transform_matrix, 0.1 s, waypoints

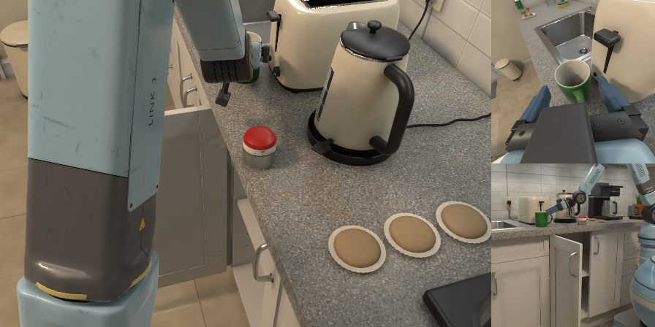R 502 617 1005, 37 83 -43, 91 -41 0, 94. Camera 246 -204 1489, 23 68 -69, 96 -29 3
matrix: 0.170 0.914 0.368 0.502 0.391 -0.405 0.826 0.617 0.904 0.003 -0.427 1.005; gripper: 0.094

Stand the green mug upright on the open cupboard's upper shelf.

matrix: 0.172 0.915 0.365 0.518 0.388 -0.403 0.829 0.650 0.905 -0.001 -0.424 0.984
